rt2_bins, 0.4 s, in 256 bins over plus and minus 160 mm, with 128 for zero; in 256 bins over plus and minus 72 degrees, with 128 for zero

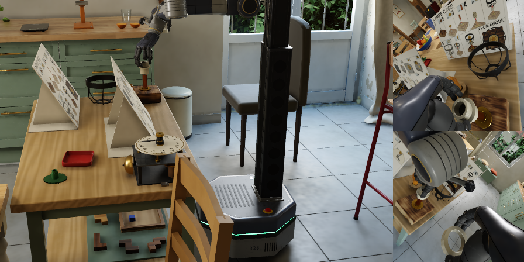R 414 -159 1091, 0 0 -100, 94 34 0, 53, tips 15 11 124, 24 78 125, 6 79 125, -10 43 56, -22 42 50. L 506 37 976, -1 0 -100, -70 -71 1, 47, tips 15 -16 124, 23 -78 125, 6 -78 125, -10 -41 66, -22 -39 60. Base. Camera 577 2427 1576, -12 -92 -36, -99 13 1

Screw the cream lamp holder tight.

0 128 128 128 128 128 128 154 128 128 128 128 128 128 128 128 128 128 128 128 128 128 128 128 128 126 128 128 128 154 128 123 128 128 133 128 128 132 128 128 128 128 128 128 128 128 128 128
